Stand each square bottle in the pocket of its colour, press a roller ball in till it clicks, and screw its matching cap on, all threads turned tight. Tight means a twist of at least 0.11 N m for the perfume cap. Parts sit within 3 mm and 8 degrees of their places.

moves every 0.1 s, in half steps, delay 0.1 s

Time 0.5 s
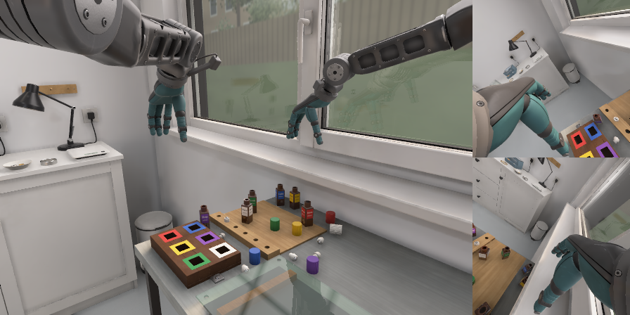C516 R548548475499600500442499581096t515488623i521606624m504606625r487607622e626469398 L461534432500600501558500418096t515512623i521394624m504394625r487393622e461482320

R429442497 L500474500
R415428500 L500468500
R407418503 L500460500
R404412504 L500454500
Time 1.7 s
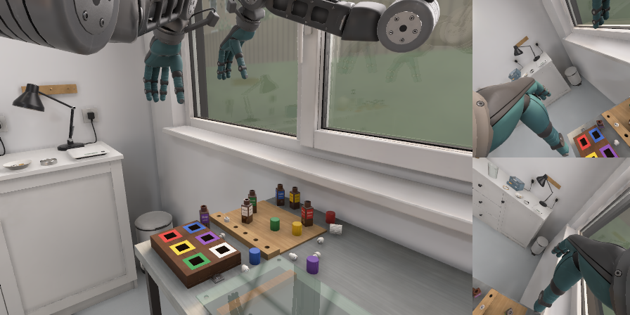C516 R493499479499600501441499581096t515488623i521606624m504606625r487607622e587479416 L461513432500600501558500418096t515512623i521394624m504394625r487393622e459482322

R405410513e409462567
R406410515e416448577
R407410518500500500500e423434582
R404410515e426420583 L500500500
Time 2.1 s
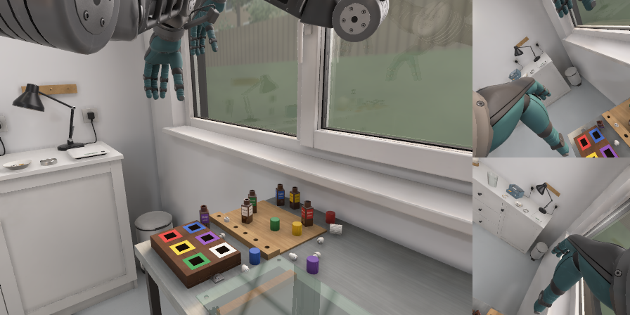C516 R472478482500600500441500581096t515488623i521606624m504606625r487607622e564468434 L461511432500600501558500418096t515512623i521394624m504394625r487393622e459482322

R408410514e433408582
R412412516e437400575
R422422514e444402558
R433434512e446422533
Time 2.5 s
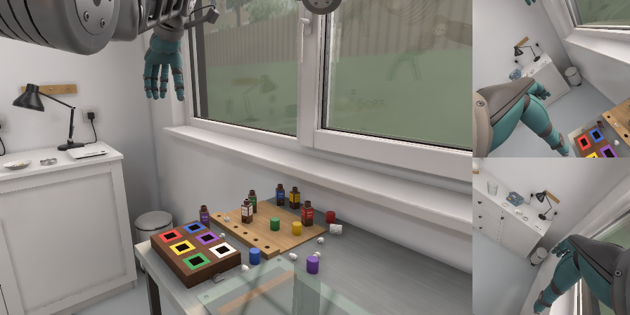C516 R455462485500600500441500581096t515488623i521606624m504606625r487607622e554454446 L461511432500600501558500418096t515512623i521394624m504394625r487393622e459482322

R452452510 L500500500
R468470503
R485484504
R495494502
